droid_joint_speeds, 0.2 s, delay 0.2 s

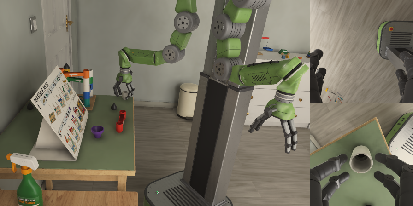R joints 63 -15 19 79 149 100 -38, 218 -470 31, 0 0 -100, -56 83 0, 46, tips 18 -31 147, 18 31 146, -18 31 147, -18 -30 146. L joints 81 -34 39 108 61 -149 70, 122 446 212, 0 0 -100, 0 -100 0, 126, tips 18 74 147, 18 -74 147, -18 -74 147, -18 74 147. Torso joints 845. Base. Camera 979 875 688, -55 -73 -41, -82 56 9

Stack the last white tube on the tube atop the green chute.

[0.00, 0.00, 0.00, 0.00, 0.00, 0.00, 0.00, 0.87, 0.000, 0.028, 0.000, 0.000, -0.026, 0.000, 0.000, -0.028, 0.000, 0.000, 0.026, 0.000, 0.00, 0.00, 0.00, 0.00, 0.00, 0.00, 0.00, 0.00, 0.000, 0.000, 0.000, 0.000, 0.000, 0.000, 0.000, 0.000, 0.000, 0.000, 0.000, 0.000, 0.000, 0.000, 0.000, 0.00]
